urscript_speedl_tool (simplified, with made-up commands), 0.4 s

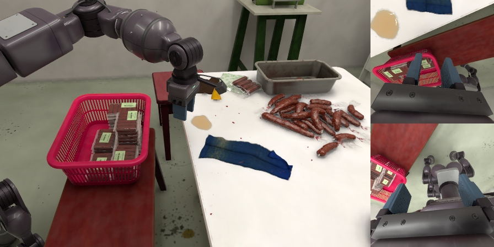R -454 306 328, 0 100 0, -60 0 -80, 94. L 6 445 642, -1 100 0, -43 0 -90, 39. Camera 578, 1 61 79, 100 -2 0

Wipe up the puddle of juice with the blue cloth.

right: speedl(in_tool([0.000, 0.000, 0.000, 0.00, 0.00, 0.00]), a=5)
right: rq_move(0)
left: speedl(in_tool([0.169, -0.075, 0.105, 0.01, 0.00, -0.12]), a=5)
left: rq_move(150)
